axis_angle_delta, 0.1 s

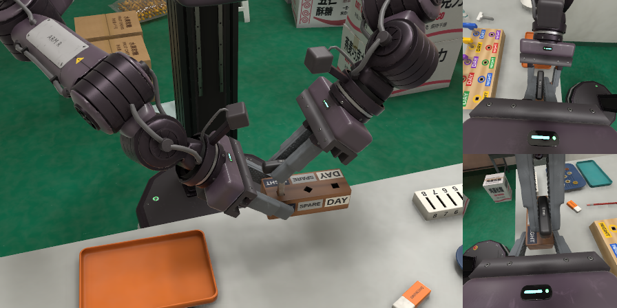R 627 -114 106, 12 78 -61, 99 -15 0, 50. L 636 -118 169, -10 -66 -74, -99 14 0, 13. Camera 1106 -354 633, -72 26 -64, 34 94 0

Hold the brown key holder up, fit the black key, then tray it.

right position: 0.0 0.0 0.0; rotation: 0.98 -0.22 0.03 0.1; gripper: 3.3
left position: 0.0 0.2 2.0; rotation: -0.02 -0.96 0.28 0.1; gripper: 0.0
